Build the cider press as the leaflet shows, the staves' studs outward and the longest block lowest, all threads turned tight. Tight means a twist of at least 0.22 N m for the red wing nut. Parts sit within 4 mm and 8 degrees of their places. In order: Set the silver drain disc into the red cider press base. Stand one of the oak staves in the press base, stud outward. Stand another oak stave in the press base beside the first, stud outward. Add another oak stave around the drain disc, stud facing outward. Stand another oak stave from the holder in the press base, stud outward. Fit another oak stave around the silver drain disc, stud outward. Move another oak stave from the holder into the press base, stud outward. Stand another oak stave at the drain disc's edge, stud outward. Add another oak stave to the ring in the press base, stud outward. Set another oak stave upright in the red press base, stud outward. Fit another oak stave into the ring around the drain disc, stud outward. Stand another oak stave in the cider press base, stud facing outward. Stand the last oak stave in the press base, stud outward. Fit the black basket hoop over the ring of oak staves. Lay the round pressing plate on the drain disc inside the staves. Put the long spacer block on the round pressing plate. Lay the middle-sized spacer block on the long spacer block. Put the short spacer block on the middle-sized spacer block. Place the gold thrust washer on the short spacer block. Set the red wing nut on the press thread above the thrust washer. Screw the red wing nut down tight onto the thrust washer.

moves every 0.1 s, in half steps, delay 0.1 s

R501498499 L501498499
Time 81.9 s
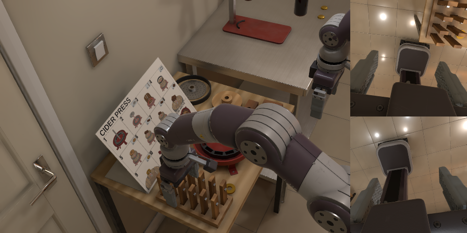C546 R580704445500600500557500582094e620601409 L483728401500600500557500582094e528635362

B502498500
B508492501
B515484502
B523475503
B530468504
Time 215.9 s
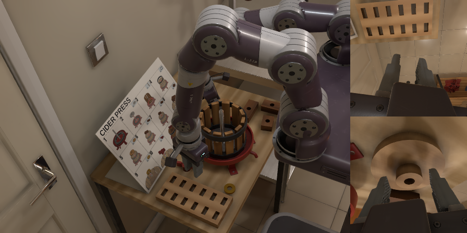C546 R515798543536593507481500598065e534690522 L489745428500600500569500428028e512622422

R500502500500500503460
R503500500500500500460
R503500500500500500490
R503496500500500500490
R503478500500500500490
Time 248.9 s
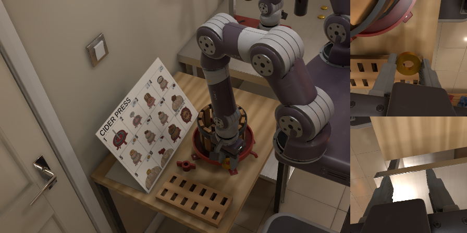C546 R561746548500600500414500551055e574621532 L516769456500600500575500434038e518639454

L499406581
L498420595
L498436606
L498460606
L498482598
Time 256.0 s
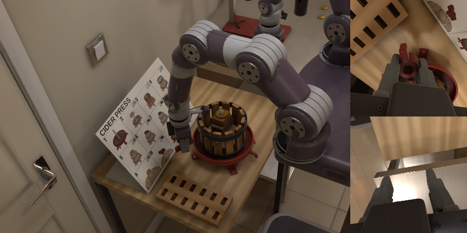C546 R561746548500600500414500551055e574621532 L483767474500600500463500593029e507644455

L567424533501390499500
L571434541501392499500
L576442547500392497500
L579452549500394497500
L575466548501410499500
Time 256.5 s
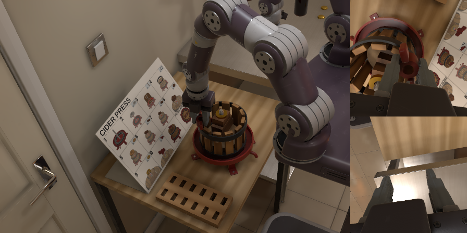C546 R561746548500600500414500551055e574621532 L501749484500600500402500519029e523630458

L568480543501430499500
L553498533501458499500
L535512522501482499500
L518512511
L507504502
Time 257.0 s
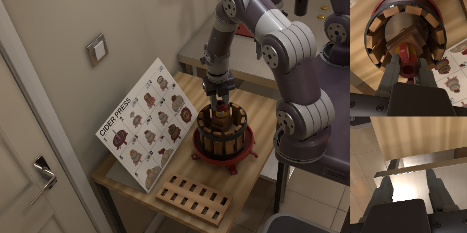C546 R561746548500600500414500551055e574621532 L514748494500600500403500474029e530630463

hold
hold
hold
hold
L500500497
L500504497
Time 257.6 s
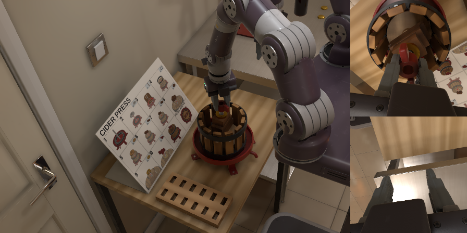C546 R561746548500600500414500551055e574621532 L515748494500600500403500475029e530630463

L500506497
L500506497
L500506497
L500508497
L500506497
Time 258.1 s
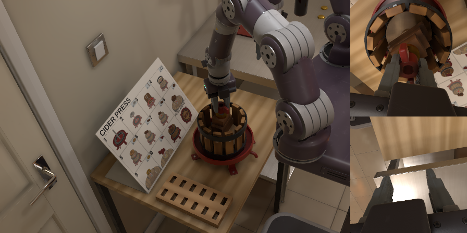C546 R561746548500600500414500551055e574621532 L515751494500600500403500475029e530632464

L500498497
hold
hold
hold
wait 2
L500498497500546500500
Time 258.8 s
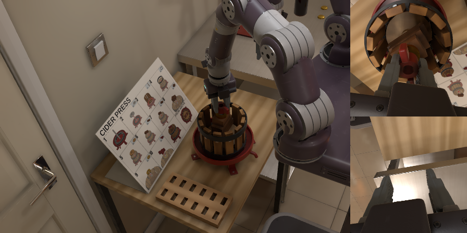C546 R561746548500600500414500551055e574621532 L515751494500600500403500475029e530632464

L500498497500592500500
L500498497500610500500
L500498497500612500500
L500498497499612501500
L500498497499612501500
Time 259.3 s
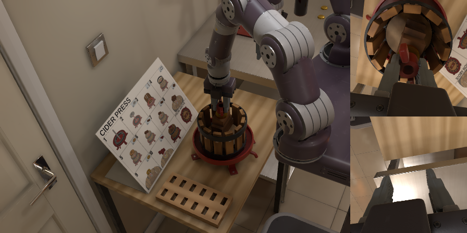C546 R561746548500600500414500551055e574621532 L515751494500600500418500557029e530632464

L500498497500610500500
L500498497501610501500
L500498497500612503500
L500498497500612503500
L500498497501612501500
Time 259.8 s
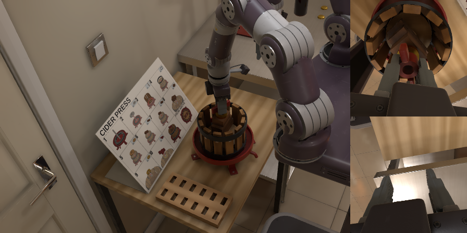C546 R561746548500600500414500551055e574621532 L515751494501600500507500600029e530632464

L500498497500612503500
L500498497500612503500
L500498497500612503500
L500498497500612503500
L500498497500606503500
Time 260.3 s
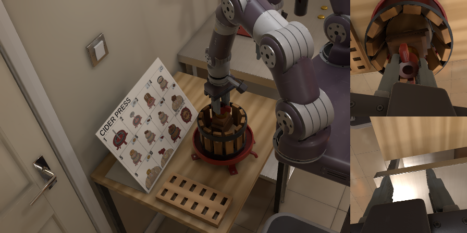C546 R561746548500600500414500551055e574621532 L515751494500600500590500544029e530632464

L500498497500576503500
L500498497501544501540
L500498497501520501540
L500498497501506501523
hold
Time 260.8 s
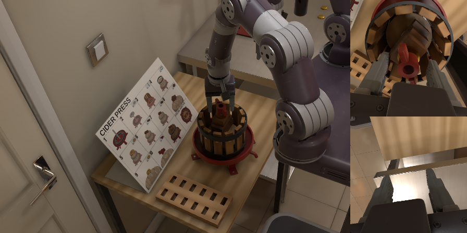C546 R561746548500600500414500551055e574621532 L515751494500600500600500495069e530632464

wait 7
L502498496
hold
hold
L500500497
L501500501
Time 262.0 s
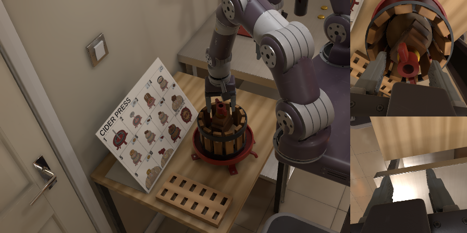C546 R561746548500600500414500551055e574621532 L515751494500600500600500495069e530632464

L513498520
L527498541
L540500542
L547500533
L548498513
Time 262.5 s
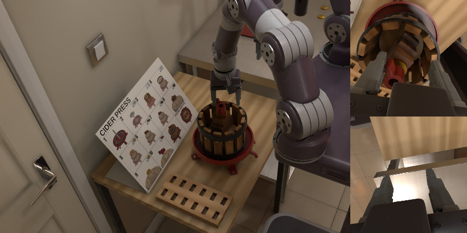C546 R561746548500600500414500551055e574621532 L522751502499600500600501495069e535634469

L545498496
L542498477
L537500463
L523500451
L512500442
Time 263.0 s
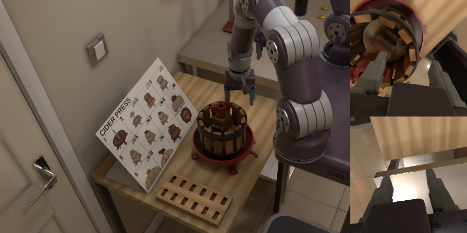C546 R561746548500600500414500551055e574621532 L532751496499600500600501495069e541631467

L496498440
L482500443
L470500454
L463500469
L458500487
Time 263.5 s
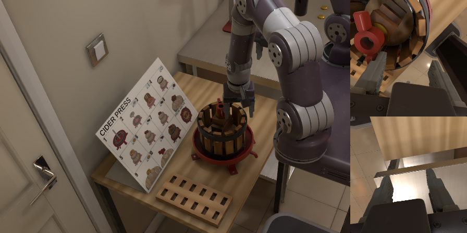C546 R561746548500600500414500551055e574621532 L526752484500600501600500494069e536629462

L456500503
L460498521
L468498536
L481498547
L495498554
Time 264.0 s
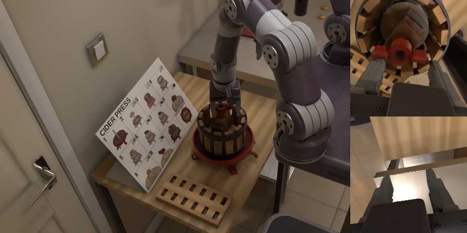C546 R561746548500600500414500551055e574621532 L517752491500600500600500495069e531632464

L509498554
L524500549
L534500537
L542500521
L545498502
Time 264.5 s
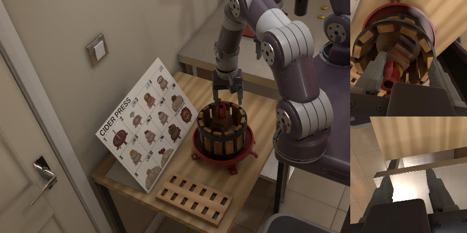C546 R561746548500600500414500551055e574621532 L524752503499600500600501495070e536635469

L546498485
L538498467
L528500454
L515500445
L502500441
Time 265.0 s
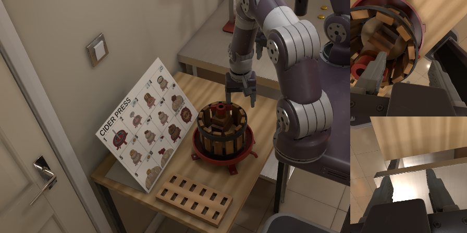C546 R561746548500600500414500551055e574621532 L532752495499600501600501494069e540631467

L489500442
L476498448
L465500462
L457500480
L456500497
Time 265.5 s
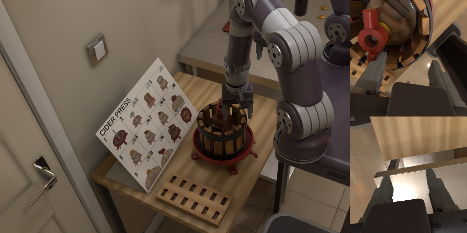C546 R561746548500600500414500551055e574621532 L525752484500600501600500494069e534629462

L458498514
L466498531
L476498544
L490498553
L502500555
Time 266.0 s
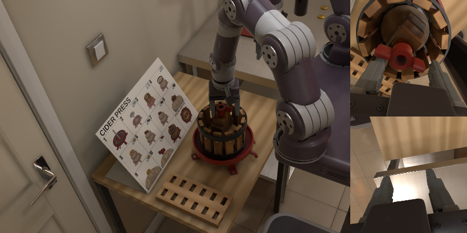C546 R561746548500600500414500551055e574621532 L517753493500600500600500495069e531633465

L519500550
L531498542
L539498527
L544500509
L544500489
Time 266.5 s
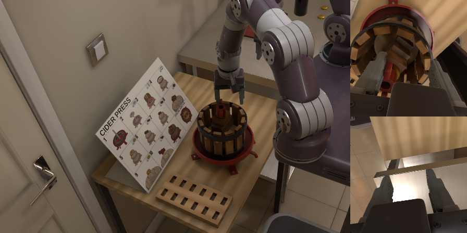C546 R561746548500600500414500551055e574621532 L525753503499600500600501495070e537635470

L542498475
L531498460
L522500447
L508500441
L494500440
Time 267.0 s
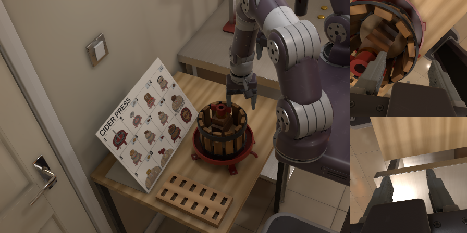C546 R561746548500600500414500551055e574621532 L532753492499600500600501494069e540631466

L481500447
L469500455
L461500473
L456498491
L456498508
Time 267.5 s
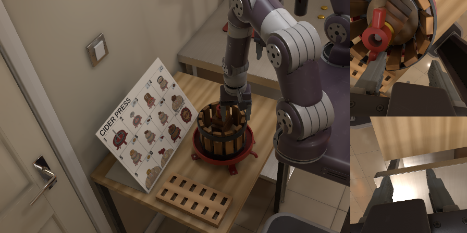C546 R561746548500600500414500551055e574621532 L524753484500600500600500495069e533630462

L461498526
L472500540
L484500550
L499498555
L514498553
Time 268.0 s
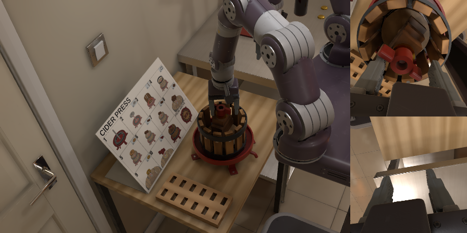C546 R561746548500600500414500551055e574621532 L517753495500600500600500495069e531634466

L527498543500500500500
L531500531500500500496
L514500506
L491498481501500499493
L476498468
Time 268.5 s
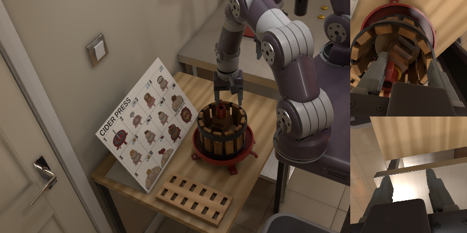C546 R561746548500600500414500551055e574621532 L521753501500600500600500495058e534635469

L470498462500500500496
L473498462
L480496472
L489498483
hold
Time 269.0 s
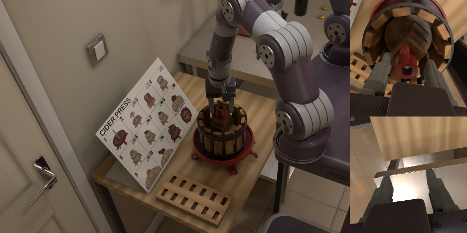C546 R561746548500600500414500551055e574621532 L515753494500600500600500495054e529634465

hold
hold
L500500497500470500500
L500498497500438500500
L501498499500426500500
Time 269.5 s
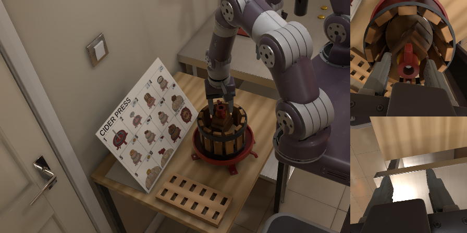C546 R561746548500600500414500551055e574621532 L514753494500600500599500517054e529634465

L501498499501430501500
L502500496501446501500
L502498496500466500500
L500498497501484499500
hold
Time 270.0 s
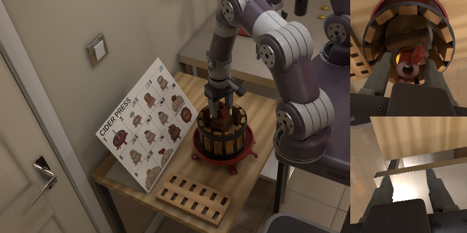C546 R561746548500600500414500551055e574621532 L515753494500600500583500556054e529634465

L500498497500500500500
L501498499500500500460
L501498499500500500460
L500498497500500500460
L502498496500502500490
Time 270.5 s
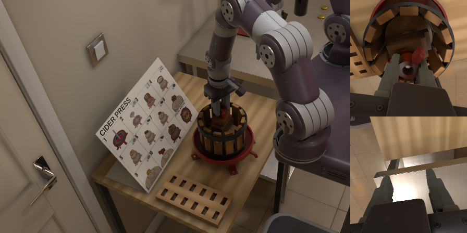C546 R561746548500600500414500551055e574621532 L514753494500600500582500557029e529634465

L502498496500508500490
L502498496500544500490
L502498496500584500500
L500500497500602500500
L500500497500604500500
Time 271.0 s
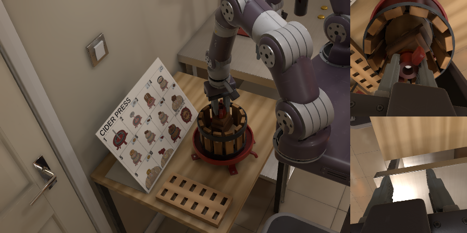C546 R561746548500600500414500551055e574621532 L515753494500600500600500508029e529634465

L500500497500606500500
L500500497500606500500
L500500497500606500500
L500500497501604501500
L499500499501606501500
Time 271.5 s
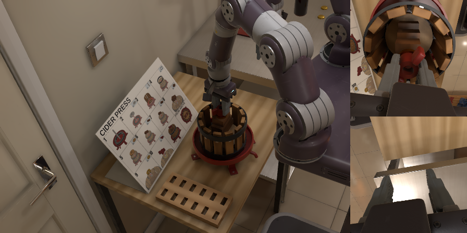C546 R561746548500600500414500551055e574621532 L515754494501600500561500421029e529634465

L499498499501606501500
L499498499501604501500
L499498499501600501500
L499498499501576501500
L499498499501550501500
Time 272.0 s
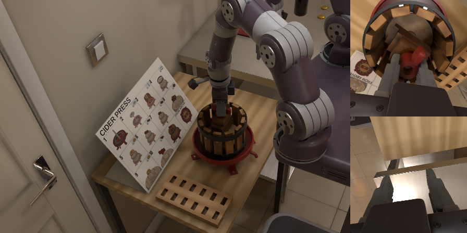C546 R561746548500600500414500551055e574621532 L515754494501600500477500403029e529634465

L497498500501536501500
L497498500501534501500
L497498500501534501500
L497498500501532501500
L497498500501534501500
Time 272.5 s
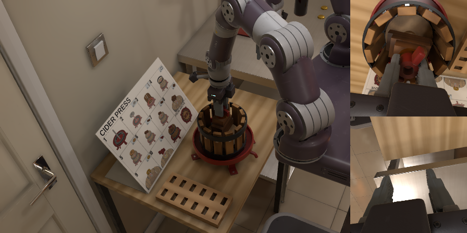C546 R561746548500600500414500551055e574621532 L515754494501600500447500415029e529635465

L499498501501532501500
L499498501501520501500
hold
hold
L501498499500500500500
hold
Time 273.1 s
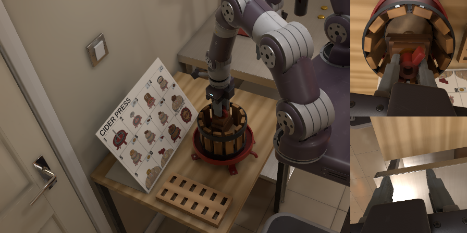C546 R561746548500600500414500551055e574621532 L515754494501600500435500424029e529635465

hold
hold
L501498499500500500521
hold
hold
hold
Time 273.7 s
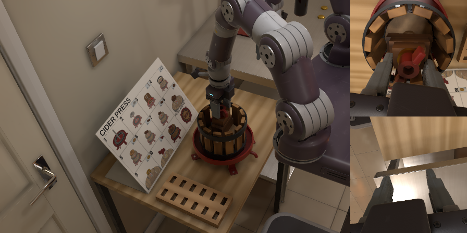C546 R561746548500600500414500551055e574621532 L515754494500600499435500424050e529634465

hold
L499484496
L497464494501496501500
L494446470501488501500
L489438439500476500500
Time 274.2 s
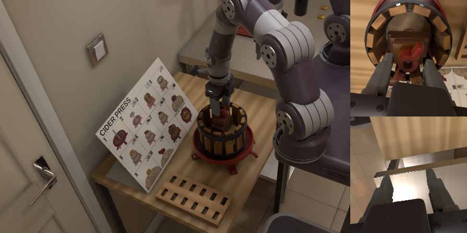C546 R561746548500600500414500551055e574621532 L514747492500600500438500422050e530629461

L483446409500468500500
L478456389500464500500
L477464379499462499500
L477472376497464500500
L479480383497466500500
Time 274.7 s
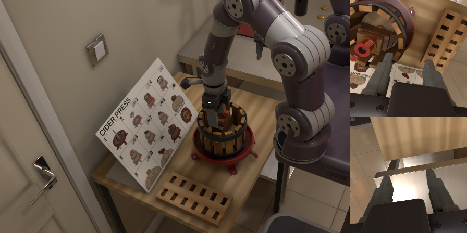C546 R561746548500600500414500551055e574621532 L508736463500600501466501406050e530616440

L481484395497470500500
L487488416497480500500
L492492439
L496496466497498500500
hold
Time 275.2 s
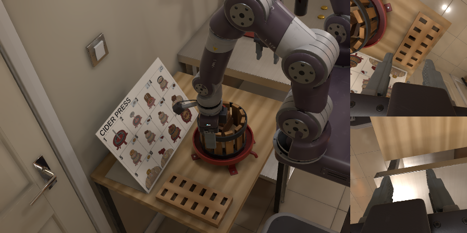C546 R561746548500600500414500551055e574621532 L505733445500600501481501402050e529612429

hold
L501500499
hold
hold
hold
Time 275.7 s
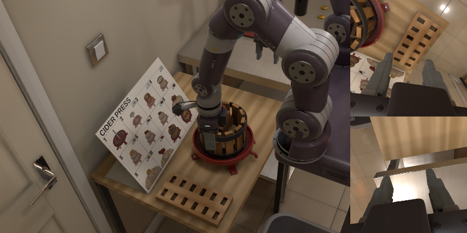C546 R561746548500600500414500551055e574621532 L505733445500600500481500402050e529612429

hold
hold
hold
hold
hold
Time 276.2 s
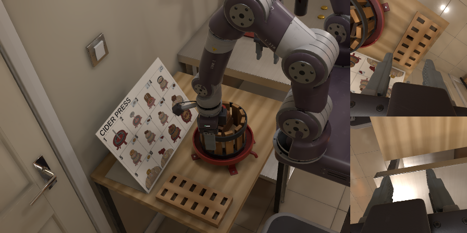C546 R561746548500600500414500551055e574621532 L505733445500600500481500402050e529612429

done
